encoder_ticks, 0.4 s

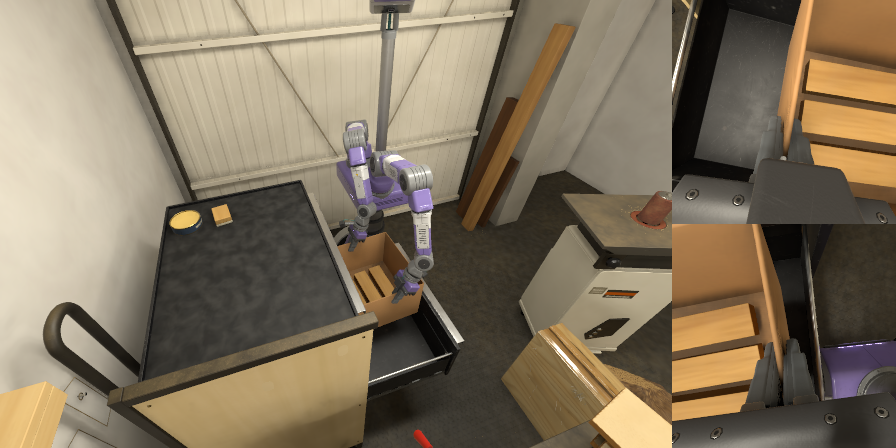R joints -68 85 5 89 -65 34 -55, 230 284 725, 35 2 -94, 5 -100 0, 8. L joints 82 44 -6 97 66 33 -143, 160 616 728, 46 3 -89, 6 -100 0, 8. Torso joints 207. Camera 574 1252 1795, -21 -72 -66, -95 30 -3
1273,3011,2099,3065,1310,2434,1427,8,2983,2549,1976,3150,2802,2428,419,8,207

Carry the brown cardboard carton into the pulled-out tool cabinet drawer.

1270,3004,2102,3068,1314,2442,1424,0,2979,2539,1971,3157,2792,2433,432,0,164
